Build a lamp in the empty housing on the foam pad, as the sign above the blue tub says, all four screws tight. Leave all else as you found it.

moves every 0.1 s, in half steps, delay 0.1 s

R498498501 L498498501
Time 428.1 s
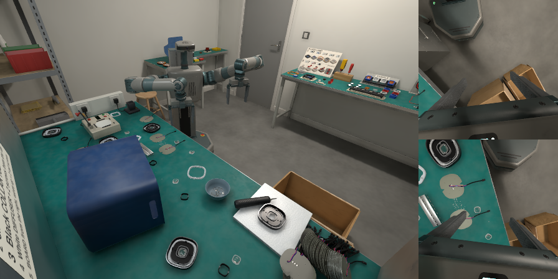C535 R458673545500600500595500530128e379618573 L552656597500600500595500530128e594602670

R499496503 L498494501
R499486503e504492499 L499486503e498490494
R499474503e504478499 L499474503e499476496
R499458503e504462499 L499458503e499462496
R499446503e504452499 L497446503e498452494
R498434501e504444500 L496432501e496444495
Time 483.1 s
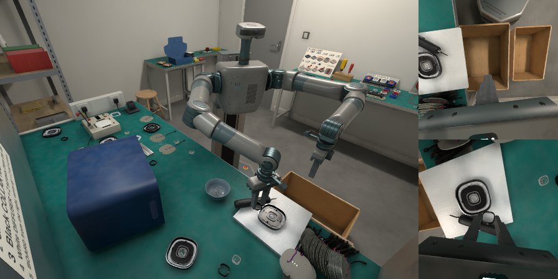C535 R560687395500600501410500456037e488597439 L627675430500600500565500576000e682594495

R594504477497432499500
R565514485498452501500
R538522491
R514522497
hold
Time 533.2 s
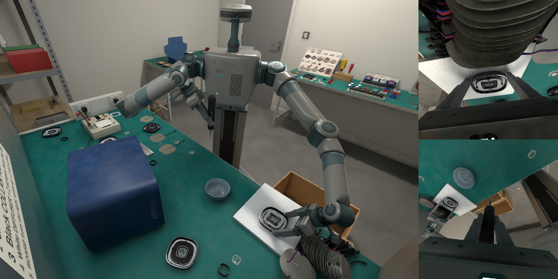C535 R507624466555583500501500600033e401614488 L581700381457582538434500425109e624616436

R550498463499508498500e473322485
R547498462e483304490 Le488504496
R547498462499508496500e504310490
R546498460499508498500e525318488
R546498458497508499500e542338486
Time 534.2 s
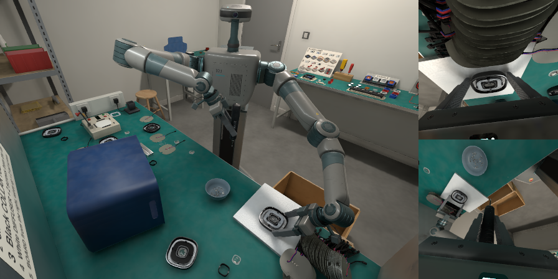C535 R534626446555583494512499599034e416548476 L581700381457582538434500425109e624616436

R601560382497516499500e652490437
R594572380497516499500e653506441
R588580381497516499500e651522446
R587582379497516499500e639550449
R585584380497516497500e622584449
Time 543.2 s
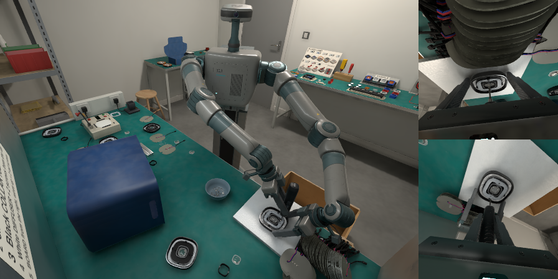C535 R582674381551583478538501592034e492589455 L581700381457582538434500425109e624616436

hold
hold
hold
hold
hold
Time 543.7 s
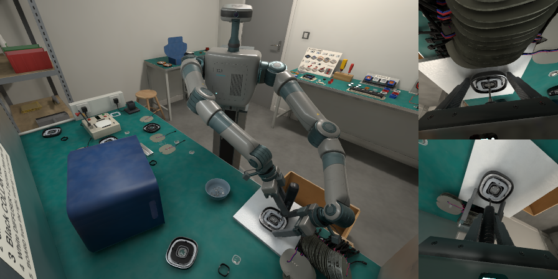C535 R582674381551583478538501592034e492589455 L581700381457582538434500425109e624616436

hold
hold
hold
hold
hold
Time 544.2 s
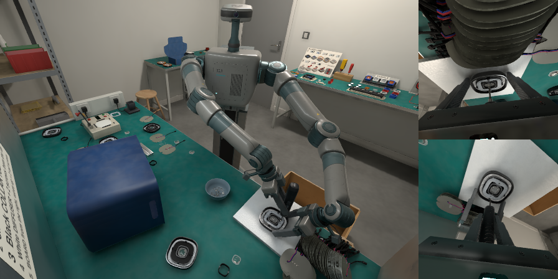C535 R582674381551583478538501592034e492589455 L581700381457582538434500425109e624616436

hold
hold
hold
hold
hold
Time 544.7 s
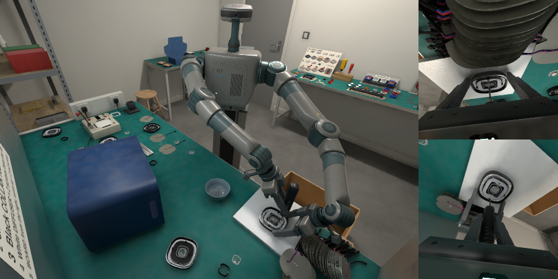C535 R582674381551583478538501592034e492589455 L581700381457582538434500425109e624616436

hold
hold
hold
hold
hold
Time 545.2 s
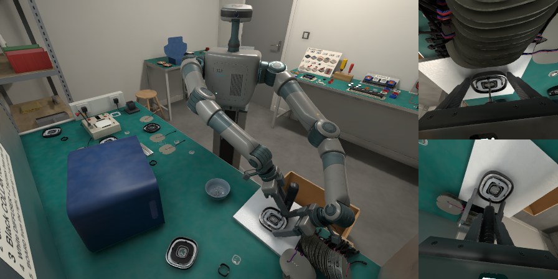C535 R582674381551583478538501592034e492589455 L581700381457582538434500425109e624616436

R497504503
R497512503
R498516505
R498514505
R498510505
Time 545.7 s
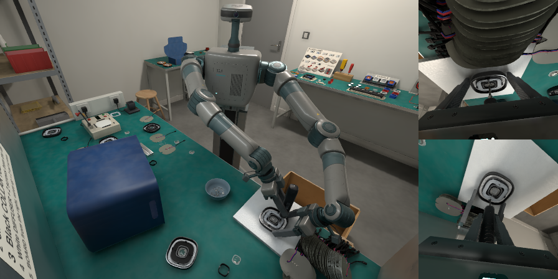C535 R582676381551583478538501592034e493591455 L581700381457582538434500425109e624616436

R498508505
hold
hold
R497500503
R497500503
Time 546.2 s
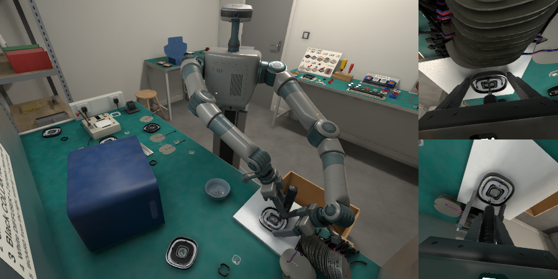C535 R582678381551583478538501593034e493593455 L581700381457582538434500425109e624616436

R497500503
R497500503
hold
R498500505
R497500503
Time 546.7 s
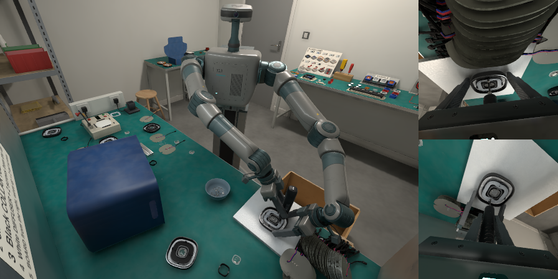C535 R582678381551583478538501593034e493593455 L581700381457582538434500425109e624616436

hold
R497500503
R497500503
R497500503
R498500505
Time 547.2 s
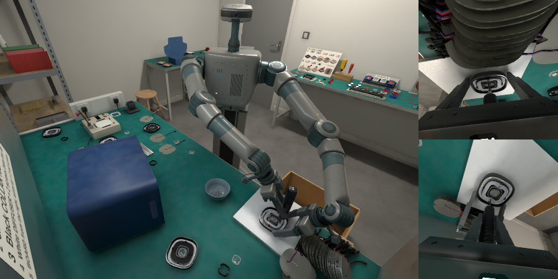C535 R582679381551583478538501593034e493593455 L581700381457582538434500425109e624616436

hold
R498502505
hold
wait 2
R497504503
hold
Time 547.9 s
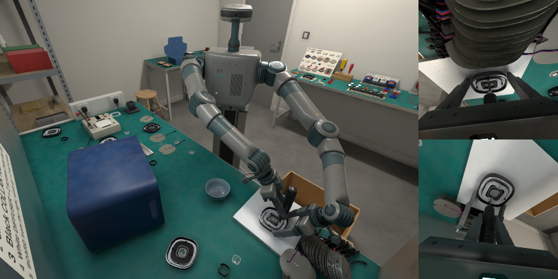C535 R582679381551583478538501593034e493594455 L581700381457582538434500425109e623616436

hold
hold
R499490503
R498474505
R493448509
R481422516499498498500
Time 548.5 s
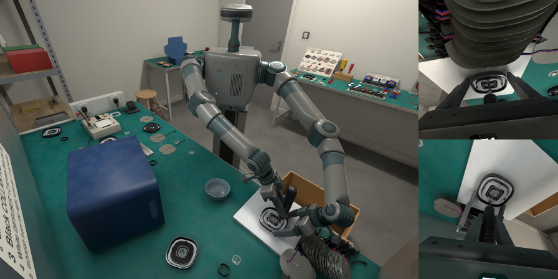C535 R582678381551583478538501592034e493593455 L581700381457582538434500425109e624616436

R449414540499490498500
R415416562499484498500
R389424583502480499500
R376426593502476499500
R372428599502476499500
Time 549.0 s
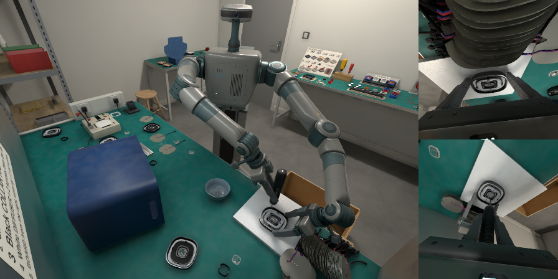C535 R569663390553583482531502595034e475576453 L581700381457582538434500425109e624616436

R370430600502474499500
R370430600503474501500
R370430600503474501500
R368432600502476499500
R366436601502476499500
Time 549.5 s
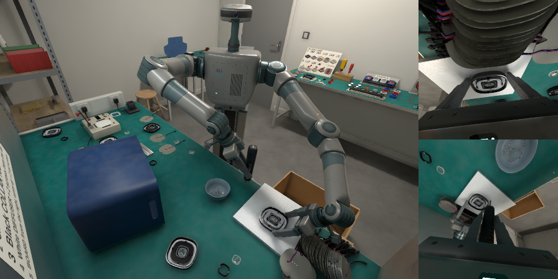C535 R543649410554583491514501599034e444561459 L581700381457582538434500425109e624616436

R364444602502474499500
R362452603502474499500
R361466605501472502500
R359478606501472502500
R357486607503472501500
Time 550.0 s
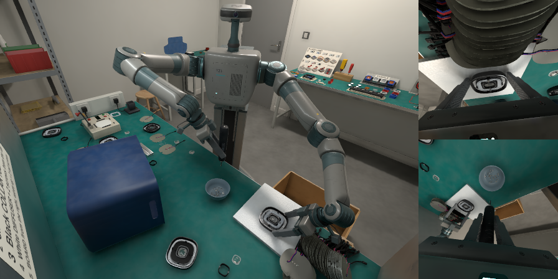C535 R516640430555583500497501600034e415556474 L581700381457582538434500425109e624616436

R356492607502474499500
R356496607502474499500
R355498606502474499500
R355498606503472501500
R355500606503472501500
